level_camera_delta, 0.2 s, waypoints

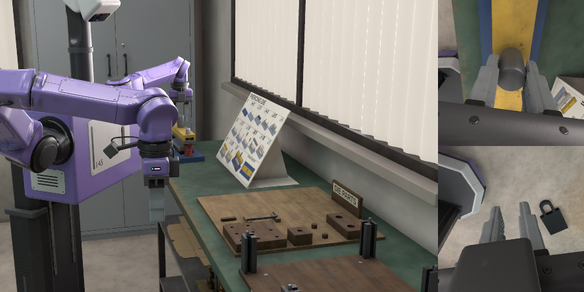R -127 417 1079, 0 100 0, 13 0 -99, 22. L -159 473 2292, 0 100 0, 98 0 18, 31. Base. Camera 1404, 0 25 97, 100 0 0

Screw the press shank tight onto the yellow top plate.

R500500500 L500500502501575501469 B500500500
